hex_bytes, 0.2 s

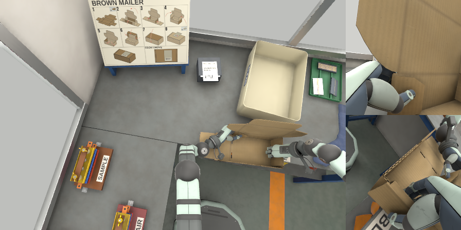R 476 979 138, 21 98 -3, -97 21 14, 25, tips 13 21 104, 17 59 105, 4 59 104, -10 58 102. L 317 962 239, 94 34 -3, -19 44 -88, 1, tips 16 -34 102, 18 -50 105, 4 -45 102, -10 -41 100. Base. Camera 1827, 0 94 33, 100 0 0

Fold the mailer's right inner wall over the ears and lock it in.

80080080080080080095E7F57D38018008198007F3824803800800800800800800800800800FFF800800800800800800800800800800800800800800800
